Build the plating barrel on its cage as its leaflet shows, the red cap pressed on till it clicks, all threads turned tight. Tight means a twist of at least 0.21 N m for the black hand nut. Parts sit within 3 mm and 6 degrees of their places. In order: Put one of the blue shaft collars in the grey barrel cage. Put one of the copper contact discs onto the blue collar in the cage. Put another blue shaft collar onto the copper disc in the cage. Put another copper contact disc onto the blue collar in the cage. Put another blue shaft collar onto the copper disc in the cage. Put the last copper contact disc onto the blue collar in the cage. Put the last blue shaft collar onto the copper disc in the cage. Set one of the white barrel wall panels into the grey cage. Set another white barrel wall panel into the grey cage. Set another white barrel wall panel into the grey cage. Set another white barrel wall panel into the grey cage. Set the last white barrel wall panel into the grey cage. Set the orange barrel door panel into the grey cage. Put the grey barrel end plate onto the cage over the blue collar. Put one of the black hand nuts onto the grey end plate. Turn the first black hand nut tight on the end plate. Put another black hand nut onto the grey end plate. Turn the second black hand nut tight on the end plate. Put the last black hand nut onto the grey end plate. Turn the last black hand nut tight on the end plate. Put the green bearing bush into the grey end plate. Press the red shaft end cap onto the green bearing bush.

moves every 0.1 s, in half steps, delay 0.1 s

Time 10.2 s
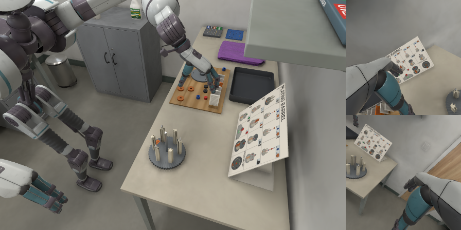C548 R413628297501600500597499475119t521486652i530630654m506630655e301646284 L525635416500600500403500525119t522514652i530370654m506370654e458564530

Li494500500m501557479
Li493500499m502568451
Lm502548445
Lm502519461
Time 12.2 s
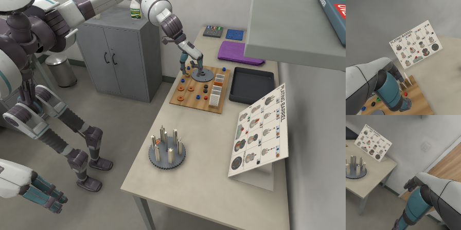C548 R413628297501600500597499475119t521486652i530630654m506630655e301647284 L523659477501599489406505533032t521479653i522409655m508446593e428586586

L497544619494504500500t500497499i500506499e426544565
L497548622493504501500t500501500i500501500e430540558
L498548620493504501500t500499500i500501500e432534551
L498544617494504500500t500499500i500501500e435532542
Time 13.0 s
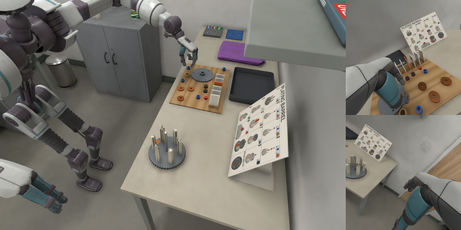C548 R413628297501600500597499475119t521486652i530630654m506630655e301647284 L521679529500598480408508539015t522468652i523419654m509446592e400601605

L498546620494504500500i499496501
L498546615494504500500t500502500
L497544610496504501500
L498538586496504501500
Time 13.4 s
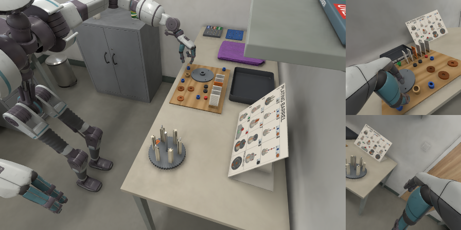C548 R413628297501600500597499475119t521486652i530630654m506630655e301647284 L521688554499597476409510541020t521470653i522414655m509446593e394604607

L500534557
L501520527
L500508508
hold
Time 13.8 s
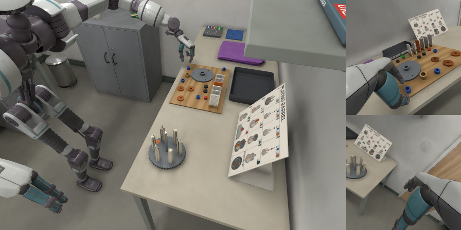C548 R413628297501600500597499475119t521486652i530630654m506630655e301646284 L520694565499596474410510542020t521471653i522414655m509446593e395605607

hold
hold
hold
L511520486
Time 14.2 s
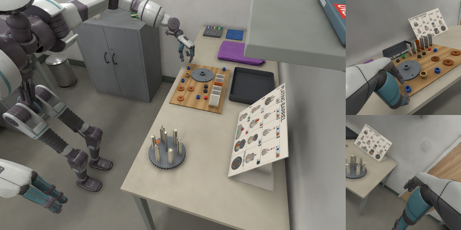C548 R413628297501600500597499475119t521486652i530630654m506630655e301646284 L520694565499597474410510542020t521471653i522414655m509446593e395605607

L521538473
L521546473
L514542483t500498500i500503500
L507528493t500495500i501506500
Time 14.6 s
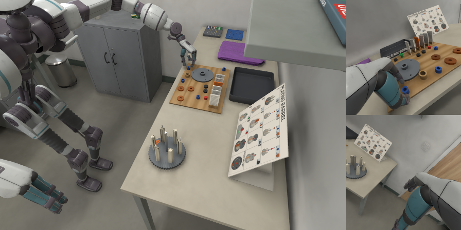C548 R413628297501600500597499475119t521486652i530630654m506630655e301646284 L524703560498597474410510542020t521470653i522414655m509446593e402606604

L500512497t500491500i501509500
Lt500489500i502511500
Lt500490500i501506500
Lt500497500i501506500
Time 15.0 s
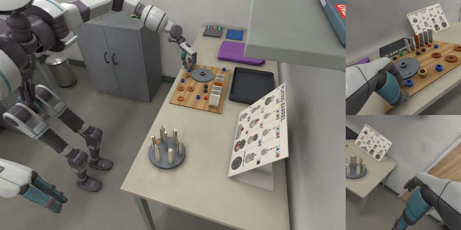C548 R413628297501600500597499475119t521486652i530630654m506630655e301646284 L524705560499597474410510542004t522459653i524425655m509446593e403606604

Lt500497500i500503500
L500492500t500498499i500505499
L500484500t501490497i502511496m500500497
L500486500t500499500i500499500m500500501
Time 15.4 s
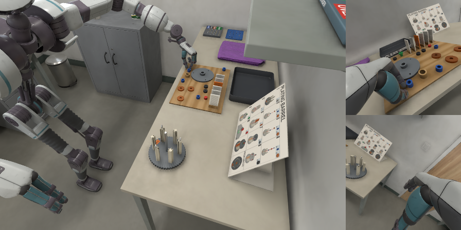C548 R413628297501600500597499475119t521486652i530630654m506630655e301646284 L524703560499597474410510542000t522455652i525432654m509446592e402606604

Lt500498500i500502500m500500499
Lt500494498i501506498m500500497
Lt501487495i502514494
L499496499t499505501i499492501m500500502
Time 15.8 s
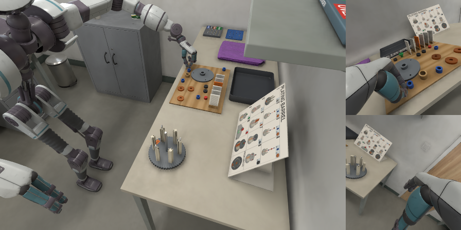C548 R413628297501600500597499475119t521486652i530630654m506630655e301646284 L524702560499597474410510542000t522451651i525436653m509446589e402606604

L497476492t499510502i498487502
L490458476t500514502i498485502
L475462435t500513501i498487501
L459478397t500511500i498489500
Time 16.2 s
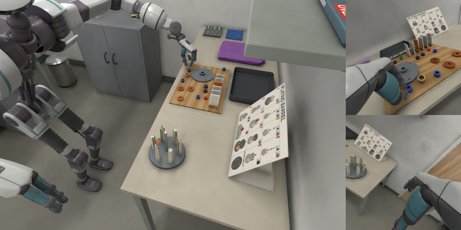C548 R413628297501600500597499475119t521486652i530630654m506630655e301646284 L522696553499597474410510542010t521464653i523420655m509446593e398605606

L452484378t500507500i499493500
L454488382
L465504414497500500500
L479518448e514494497
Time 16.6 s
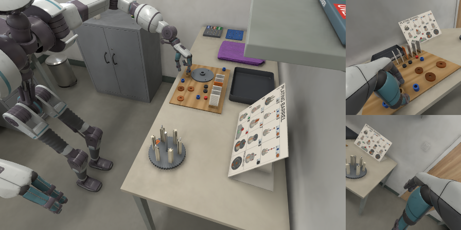C548 R413628297501600500597499475119t521486652i530630654m506630655e301646284 L513694529499597475410510542020t521470653i522413655m509445593e397605606

L492518477
hold
hold
hold
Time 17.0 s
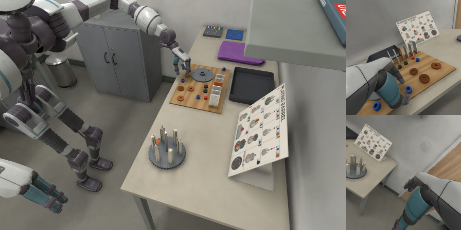C548 R413628297501600500597499475119t521486652i530630654m506630655e301646284 L512696526499596474410510542020t521470653i522413655m509445593e399604606

hold
hold
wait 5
L506516489
L510532476
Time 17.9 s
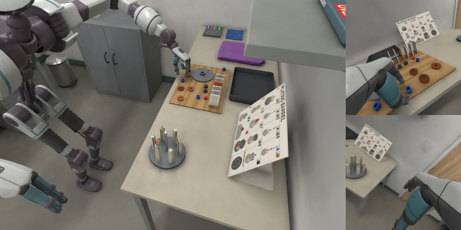C548 R413628297501600500597499475119t521486652i530630654m506630655e301646284 L512697526499596473410510542020t521470653i522413655m509445593e400604605

L509538477e530510485
L506534486t500498500i500501500
L501522496t500495500i500505500
L500508500t500491500i501508500
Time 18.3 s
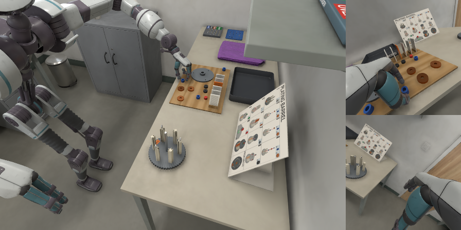C548 R413628297501600500597499475119t521486652i530630654m506630655e301646284 L514704522498596474410510542019t521470653i522414655m509445593e405605603

Lt500489500i501511500
Lt500490500i501511500
L501500499t501493498i501508498m500500499
Lt502481493i503520492m500501496
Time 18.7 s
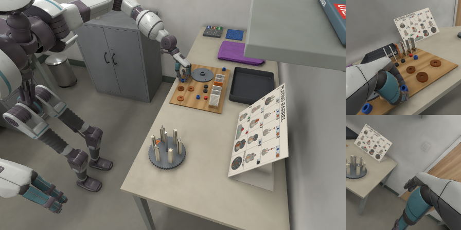C548 R413628297501600500597499475119t521486652i530630654m506630655e301646284 L513705522499596474410510542007t521462654i523422656m509445593e405605603

L500494500t504469487i506530486
L500484500t504469487i506530487m500500496
L500486500t503467487i504531487m500500496
Lt505468488m500500496
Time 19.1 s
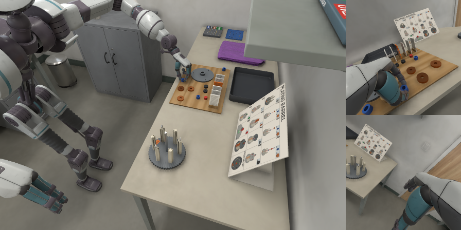C548 R413628297501600500597499475119t521486652i530630654m506630655e301646284 L514703522499596474410510542005t521461652i524424654m509446588e404605603

Lm500500496
hold
L500496500t505468487m500500496
L500474500
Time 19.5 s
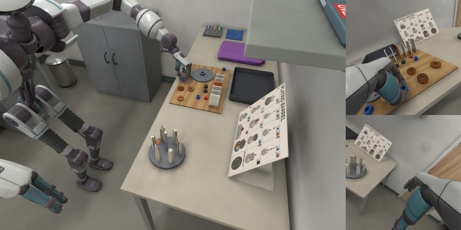C548 R413628297501600500597499475119t521486652i530630654m506630655e301647284 L513703522499596474410510542005t521460653i526424654m509446584e404605603

L499448493m500500496
L493430459
L489428421501502501500m500499498
L485444391
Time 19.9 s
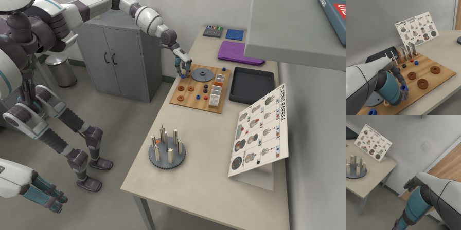C548 R413628297501600500597499475119t521486652i530630654m506630655e301646284 L512691517499596473410510542004t521460652i526424655m509446580e403604604

L485462374501502501500e554480472
L482472368501502501500e567476462
L482470368t506468487m500499499
L479472371500502500500
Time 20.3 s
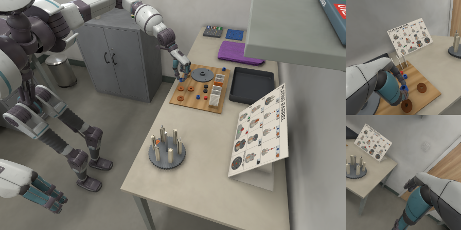C548 R413628297501600500597499475119t521486652i530630654m506630655e302646284 L509683490497597475410509543005t521460652i526424655m509445579e416600596

L479470368499504501500
L479472368e575486440
L481472370501502501500e577482432
L481472370e580482421
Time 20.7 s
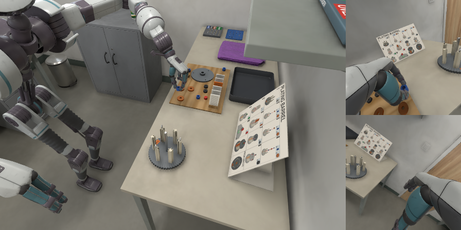C548 R413628297501600500597499475119t521486652i530630654m506630655e301646284 L505676462496597475411508545005t522460652i526424655m509444578e432597583

L481474370500502500500e577484415
L481470370500502500500e574484410
L481468370500502500500t506468487e570482406
L479474371501502501500e567488400
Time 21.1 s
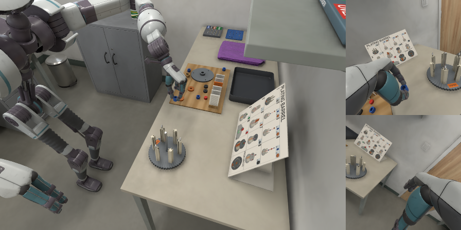C548 R413628297501600500597499475119t521486652i530630654m506630655e301646284 L500670433495597476411507546005t522460652i526424655m509444578e448593564

L482466368500502500500e561482394
L479474371e556484389
L481466370500502500500e549482387
L481474375e542482386
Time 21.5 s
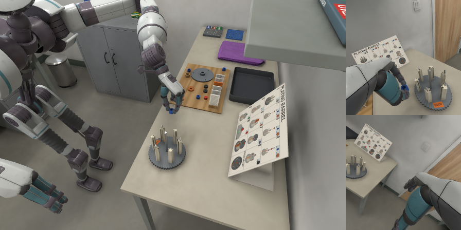C548 R413628297501600500597499475119t521486652i530630654m506630655e301646284 L496664405494597477412506547005t524460653i526424655m509444578e461589540

L482476383500502500500t504471489i503529488e533484391
L488492411t504476492i502524491e523498415
L490510445t504473490i502527489e514510446
L497510477t504470488i501531487
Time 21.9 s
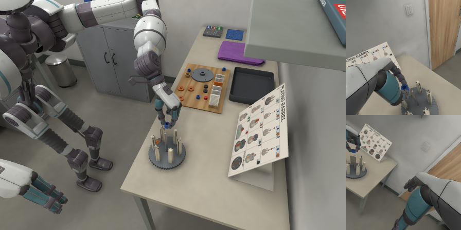C548 R413628297501600500597499475119t521486652i530630654m506630655e301646284 L493661383493597478412504548006t525460653i528424655m509444578e466588521

L499500496t503475491i501525490
Lt502482495i499518494m500499499
Lt501486496i502513496m500500499
Lt500486496
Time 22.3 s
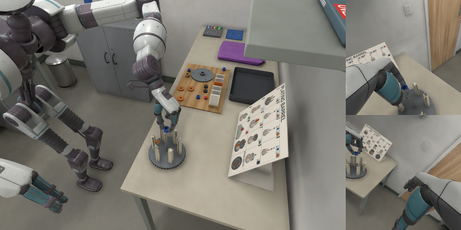C548 R413628297501600500597499475119t521486652i530630654m506630655e301646284 L493661381493597477412505548006t526461653i525424655m509443578e467588520

Lm500500501
hold
hold
L496512501501500496500
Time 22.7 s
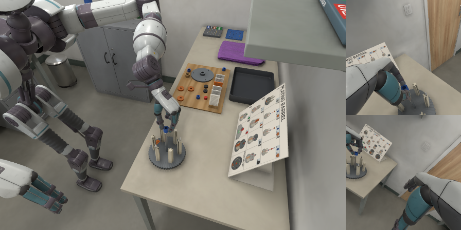C548 R413628297501600500597499475119t521486652i530630654m506630655e301647284 L493662381493597477412505548007t526461653i524424654m509444578e467588520

L492522503503498492500
L493528501501498493500t499484495i502515495m500501500
L497530500t498486496i502514496
L500546500501500499500e503520494
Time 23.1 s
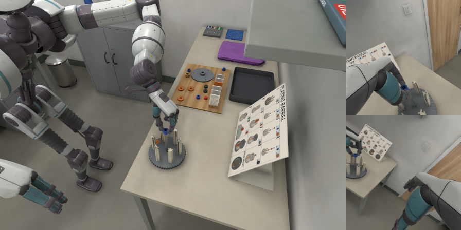C548 R413628297501600500597499475119t521486652i530630654m506630655e301646284 L492667382498598478412508547006t525461653i524424654m509444578e467592520

L500558500e504528490
L500566500e504538493
L499572501e503546494
L500566500e501542496
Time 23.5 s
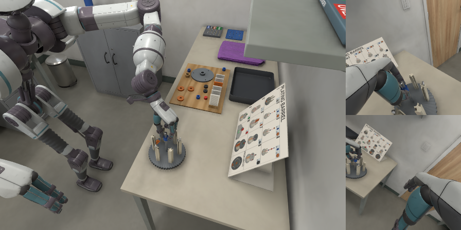C548 R413628297501600500597499475119t521486652i530630654m506630655e301646284 L492681382498598479412508547006t524461653i524423655m509444578e468599518

L499570501e501546493
L499572501e501546493
L500566500t499484495i502516495e500544494
L500560500t499482494i503518494e499540496
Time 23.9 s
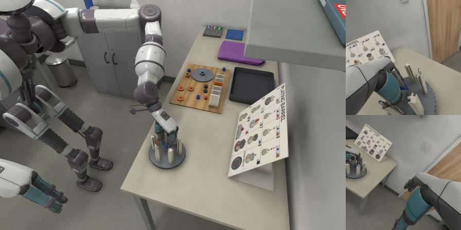C548 R413628297501600500597499475119t521486652i530630654m506630655e301647284 L492696382498598479412508547006t524461653i524423655m509444578e468609516

L497550500t500479493i504521493e499532496
L496548501t500475491i504524491
Lt500472490i505527489
Lt500469488i505530487
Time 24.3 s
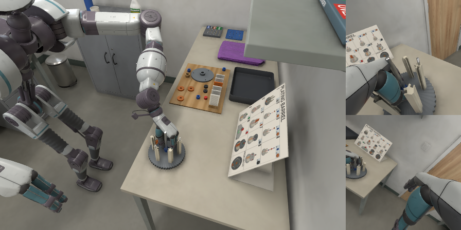C548 R413628297501600500597499475119t521486652i530630654m506630655e301647284 L492701382496597477412508547006t525461653i525424655m509444578e468613516

Lt501468487i505531486
hold
L499504499
L499502499t501475491i504524491
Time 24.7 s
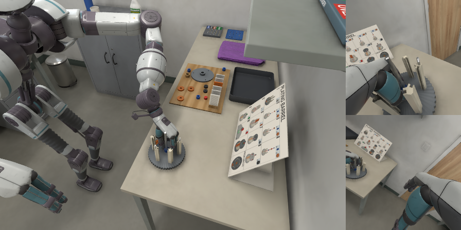C548 R413628297501600500597499475119t521486652i530630654m506630655e301647284 L492701382496597477412508547006t524461653i524425654m509444578e468613516

Lt500491498i501508498
Lt499500500i500499500
Lt499501500
hold
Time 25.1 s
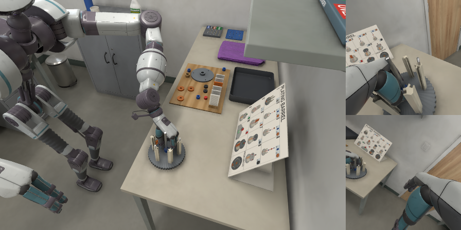C548 R413628297501600500597499475119t521486652i530630654m506630655e301647284 L492701382497597477412508547009t525463653i524423655m509444578e468613516

Lt499500500i500500499
Lt499502500i499498500
L497500500t499504499i499496500
Li499496500
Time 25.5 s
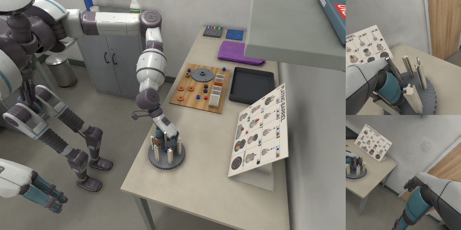C548 R413628297501600500597499475119t521486652i530630654m506630655e301647284 L492701382497597478412508547011t524465653i523421654m509444578e468613516

Lt499503499i499498500
L499496499
L499476499i500501500
L499446499e501464504
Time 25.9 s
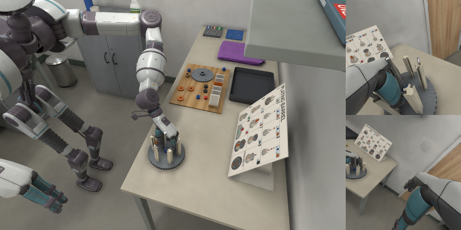C548 R413628297501600500597499475119t521486652i530630654m506630655e301647284 L492700382497598478412508547015t524467652i523419655m509444578e468612516

L500406500e501436510
L500382500t500500501m500501503e500420511
L500374500t499499501i500499500m500501507e497418511
L501380499i500498500m500499509e494422508
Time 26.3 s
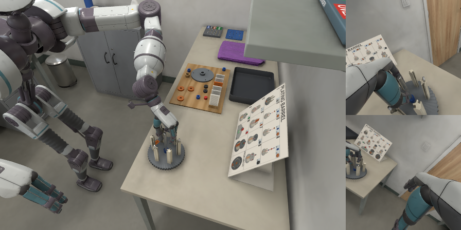C548 R413628297501600500597499475119t521486652i530630654m506630655e301647284 L492677382498598478412509547015t523467653i523419654m509446581e468597519

L501406499t499499500m500500508e493436507
L503436500t499500500m500500503e494456506
L501472501t499500500m500500503
L500494500m500500503
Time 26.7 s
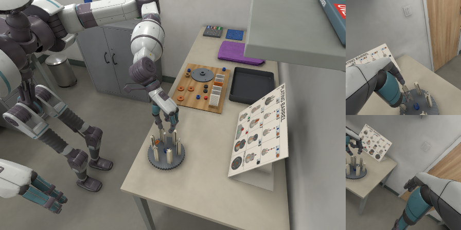C548 R413628297501600500597499475119t521486652i530630654m506630655e301647284 L492662382498598479412509547015t522467653i523417654m509445588e467588520

hold
Lm500500502
Lm500500502
Lt499505501i499493502
Lt499519503i498479503
